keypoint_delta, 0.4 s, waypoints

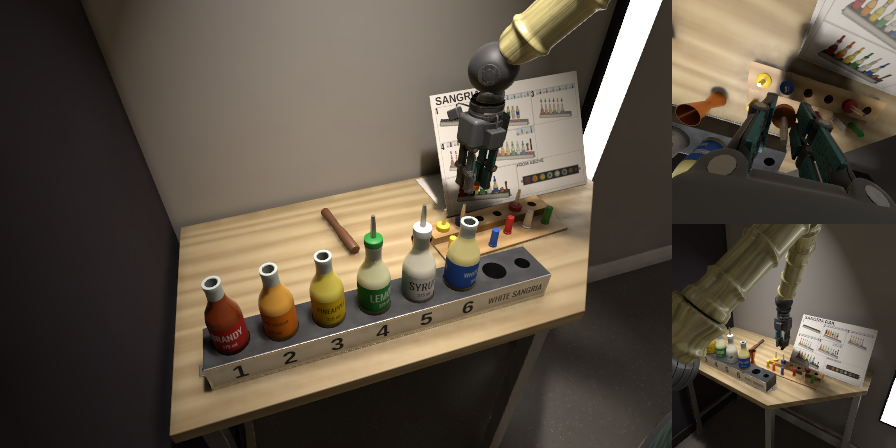R 266 461 726, -1 100 0, 95 0 32, 28. Camera 623, -4 61 79, 100 6 0

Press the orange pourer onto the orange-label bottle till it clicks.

R426466446527500508474500490
